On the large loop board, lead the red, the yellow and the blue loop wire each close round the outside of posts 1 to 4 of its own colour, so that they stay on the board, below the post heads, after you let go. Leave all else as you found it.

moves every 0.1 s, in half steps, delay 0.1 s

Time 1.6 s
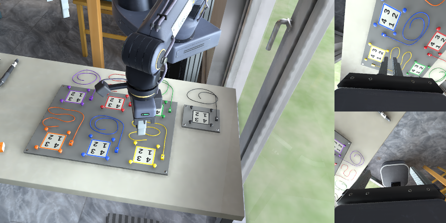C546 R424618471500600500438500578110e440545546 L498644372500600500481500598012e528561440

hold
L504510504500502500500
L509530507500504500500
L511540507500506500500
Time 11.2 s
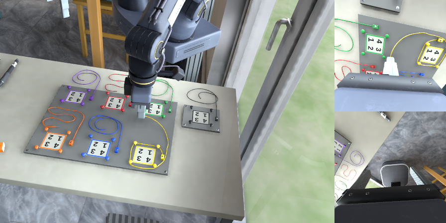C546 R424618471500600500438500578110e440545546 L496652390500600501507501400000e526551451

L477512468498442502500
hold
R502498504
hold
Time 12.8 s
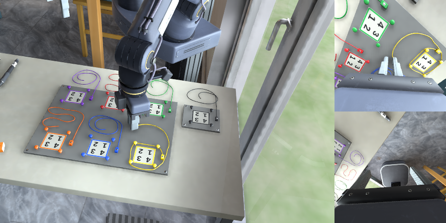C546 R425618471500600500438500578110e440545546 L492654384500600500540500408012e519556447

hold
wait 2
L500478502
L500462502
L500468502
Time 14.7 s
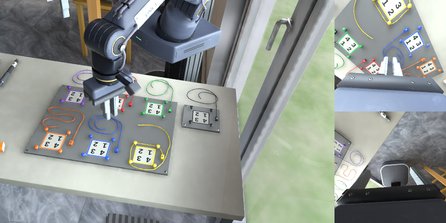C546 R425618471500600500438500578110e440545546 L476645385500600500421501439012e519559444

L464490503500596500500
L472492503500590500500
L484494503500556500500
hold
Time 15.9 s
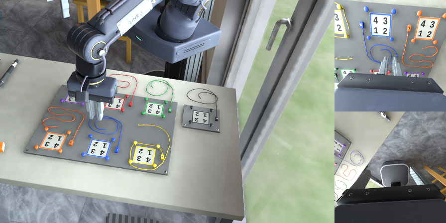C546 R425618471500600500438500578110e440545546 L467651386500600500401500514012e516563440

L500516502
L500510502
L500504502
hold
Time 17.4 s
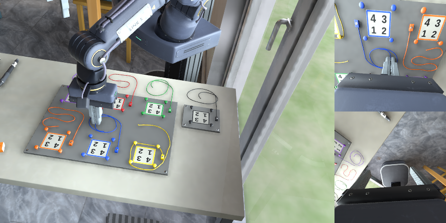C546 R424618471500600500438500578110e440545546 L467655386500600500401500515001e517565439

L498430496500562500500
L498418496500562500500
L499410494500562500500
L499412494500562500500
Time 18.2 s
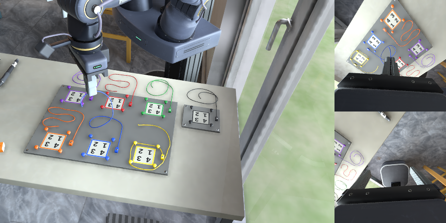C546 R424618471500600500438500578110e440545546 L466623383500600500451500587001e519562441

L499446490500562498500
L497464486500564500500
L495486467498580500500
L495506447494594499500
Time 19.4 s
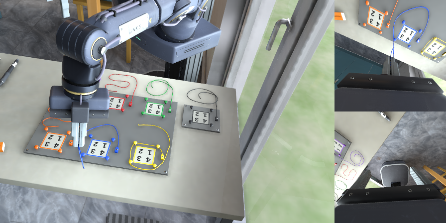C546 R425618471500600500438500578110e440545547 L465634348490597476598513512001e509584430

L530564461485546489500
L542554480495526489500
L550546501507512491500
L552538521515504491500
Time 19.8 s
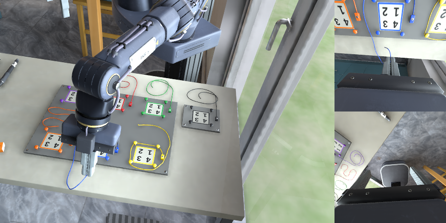C546 R425618471500600500438500578110e440545547 L472648340490596472598505482001e512591427

L553524537523500492500
L552514549527500490500
L545508560529500491500e525502494
L538502570527498490500e532484497
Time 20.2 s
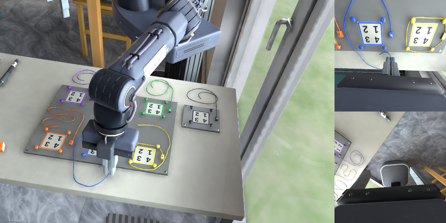C546 R425618471500600500438500578110e440545547 L482653348496599489598501481001e517593426

L532500571519494494500
L521498572508488497500
L514496562502488500500
L505496535
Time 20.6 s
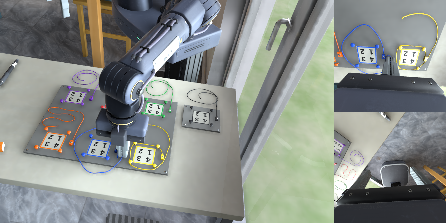C546 R425618471500600500438500578110e440545546 L488654362500600500599500487001e528584427

hold
hold
hold
hold
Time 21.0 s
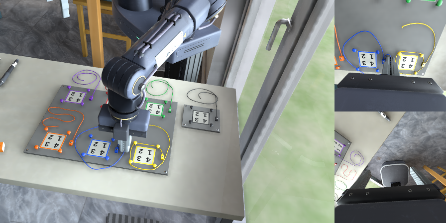C546 R424618471500600500438500578110e440545546 L488654364500600500599500488001e531580429

L506498543
L510498583
L513496602
L511498601
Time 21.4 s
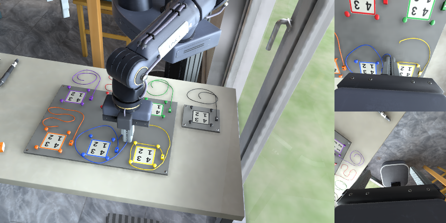C546 R425618471500600500438500578110e440545546 L490654375500600500599500488001e536573432

L513498602
L513498598
L507498571
L504498543
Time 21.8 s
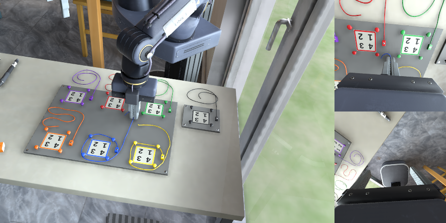C546 R425618471500600500438500578110e440545546 L492654396500600499599500488001e543559444

L504498524
L504498520
hold
hold
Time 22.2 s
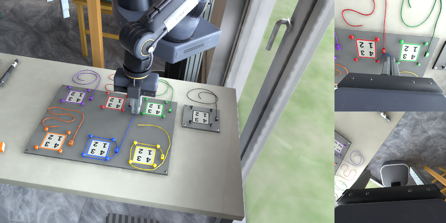C546 R424618470500600500438500578110e440545546 L492654398500600498599500489001e544557445

hold
L493482507504464498500
L482464504504428500500
L468464503504414500500
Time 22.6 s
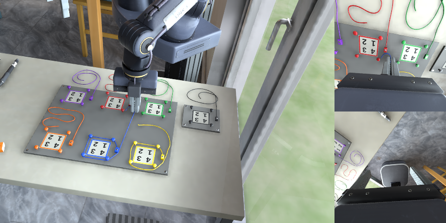C546 R425618471500600500438500578110e440545547 L491652398500600499600500505001e543556446

L458474500502410500500
L452488496502410498500
L447498491502410500500e456520478
L447512483502414500500
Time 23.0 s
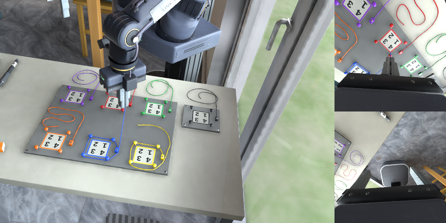C546 R425618471500600500438500578110e440545547 L482648397500600499576500565001e536555446

L450522477502414500500
L452528471500412500500
L458526472498418500500
L476514482498448500500
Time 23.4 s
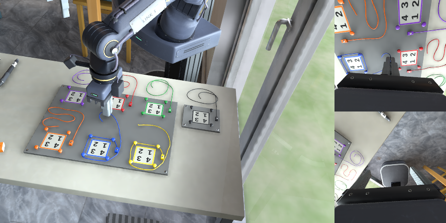C546 R424618471500600500438500578110e440545546 L472653392500600500523500597001e526561441

hold
R502498504 L500498500500496502500
hold
hold
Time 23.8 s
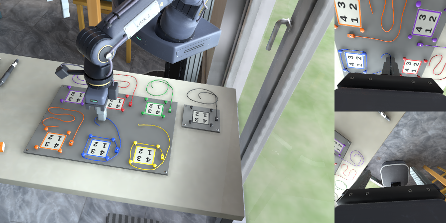C546 R425618471500600500438500578110e440545546 L470654390500600500507500600001e522563439

L500498502500502500511
hold
hold
hold
hold
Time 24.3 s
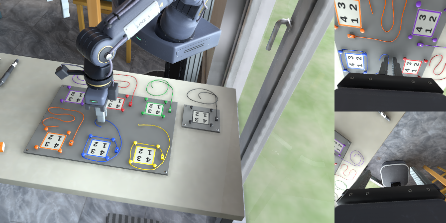C546 R425618471500600500438500578110e440545546 L470654390500600500508500600012e522564439

hold
hold
L502480504
L501462508498504500500
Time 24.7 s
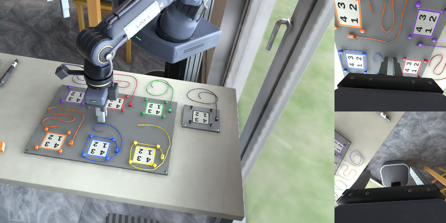C546 R425618471500600500438500578110e440545546 L470654390500600500508500600012e522564439

L497446532498532500500
L494440560500560500500
L494454582500574500500
L493476594500578500500
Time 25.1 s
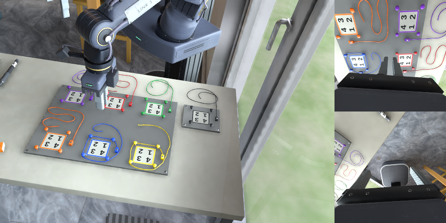C546 R425618471500600500438500578110e440545547 L470644396500600500530500595012e526557444

L493494600500578498500
L493504600500578498500
L494514590502578500500
L495518572502572500500
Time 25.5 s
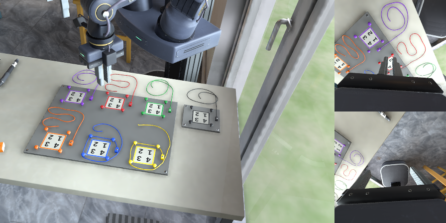C546 R425618471500600500438500578110e440545546 L468642416500600499577500563012e531551451

L498512544500546500500
hold
L500498504
hold
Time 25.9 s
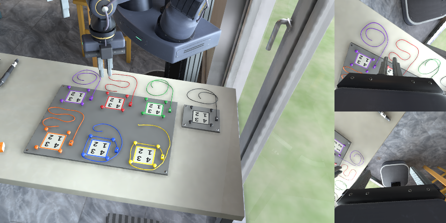C546 R425618471500600500438500578110e440545546 L467645426500600499594500533012e532550452

L500502502500502500500
L500520496500516500500e500518480
L501540490500530500500e497526470
L503544490500522500500
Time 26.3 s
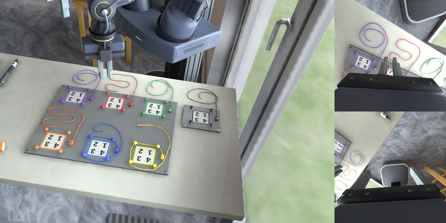C546 R425618471500600500438500578110e440545546 L467648425500600500597500526012e532551450

L502534496500510500500
L502524500
L502516502
L500510502
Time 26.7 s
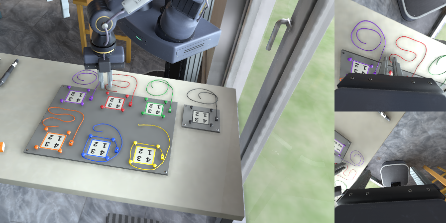C546 R425618471500600500438500578110e440545546 L468655424500600500598500518012e530555446

L500504502500492500500
L502500502500456500500
L504500500500418500500
L508500501500400500500
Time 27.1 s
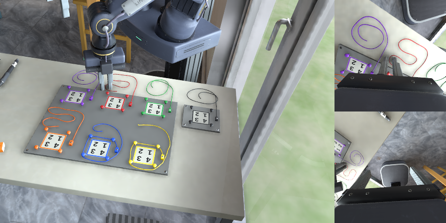C546 R425618471500600500438500578110e440545546 L468656424500600500592500539012e530555446

L514500499500396500500
L518500500500396500500
L522500500500402500500
L524500500500416498500
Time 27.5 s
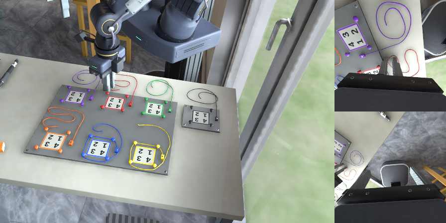C546 R425618471500600500438500578110e440545546 L471656423500600500533500594012e528551451

L524500500500430498500
L516500501500460500500
L508500501
hold
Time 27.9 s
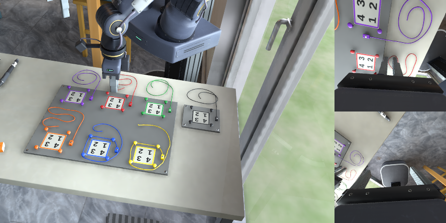C546 R425618471500600500438500578110e440545546 L474656423500600500501500600012e528549453

hold
L502500502500500498497
hold
hold
hold
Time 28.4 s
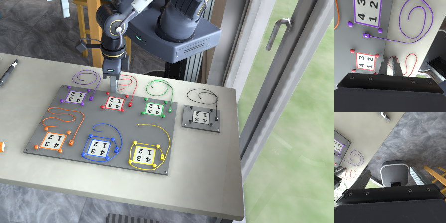C546 R425618471500600500438500578110e440545546 L474656423500600500500500600012e528549453

hold
L500500502500502500497
hold
hold
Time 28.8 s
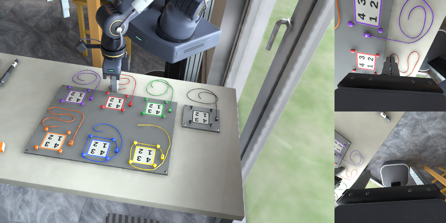C546 R425618471500600500438500578110e440545546 L475656423500600500501500600002e528549453

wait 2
L498484502500506500500
L496462500500514500500
L489432493498524500500
L485406487500534500500
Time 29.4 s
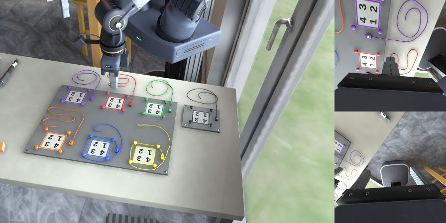C546 R425618471500600500438500578110e440545546 L474651422500600500507500600002e529548454

L486378481500542500500
L492354473500546500500
L495346463500542500500
L497354449500534500500
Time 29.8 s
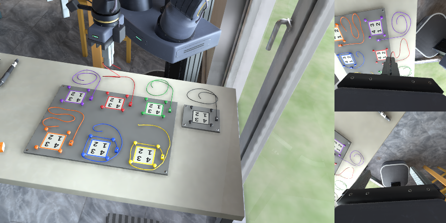C546 R425618471500600500438500578110e440545546 L471625417500600500537500593002e533544459

L494372431500526500500
L496400415500520500500e462534452
L503454398500518500500
L513510385500520500500
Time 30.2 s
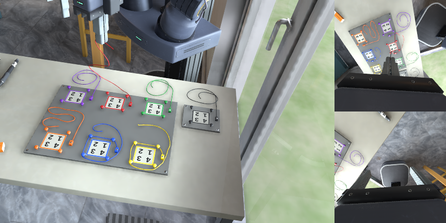C546 R424618471500600500438500578110e440545546 L470600402499600500553500585002e530547456

L515560387500516498500
L512588397498512498500
L506606416
L501612444498500500500
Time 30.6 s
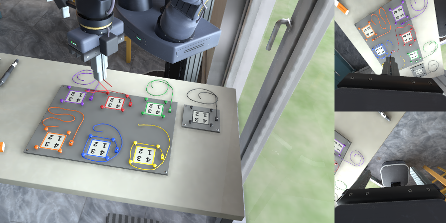C546 R425618471500600500438500578110e440545546 L473613379500600501562499578002e521561442

L500614476498486500500
L504612502498470500500
L512600519498448500500
L522586526498428500500
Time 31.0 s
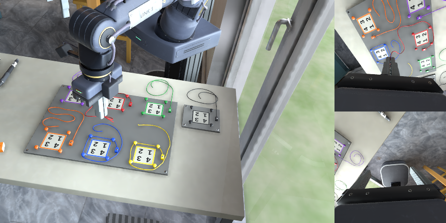C546 R425618471500600500438500578110e440545547 L474639375500600501545499589002e521568436

L530568527498410500500
L538550528498400500500
L543534532500396502500
L544522540500394502500e522470522
